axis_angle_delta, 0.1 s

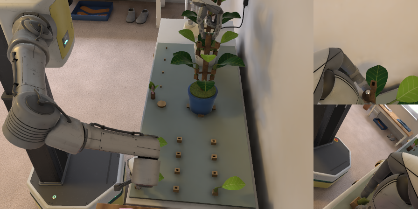R 417 -478 41, 2 2 -100, -29 96 1, 6, tips 16 34 134, 17 65 136, 7 47 80, -11 43 71. L 675 -67 372, -4 -45 -89, -100 8 0, 10, tips 15 -31 134, 17 -66 136, 7 -47 68, -11 -46 61. Base. Camera 509 -1104 998, -2 73 -68, 100 2 -1

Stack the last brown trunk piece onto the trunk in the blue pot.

right position: 0.0 0.0 0.0; rotation: 0.73 -0.03 0.68 0.1; gripper: 0.0; thumb: 0.1 0.5 0.0; index: 0.1 -0.6 0.0; middle: 0.0 0.0 0.0; ring: 0.0 0.0 0.0
left position: 0.0 0.0 0.0; gripper: 1.3; thumb: 0.0 0.3 0.0; index: 0.0 -0.3 0.0; middle: 0.0 0.1 0.0; ring: 0.0 0.0 0.0
base: 0.0 0.0 0.0
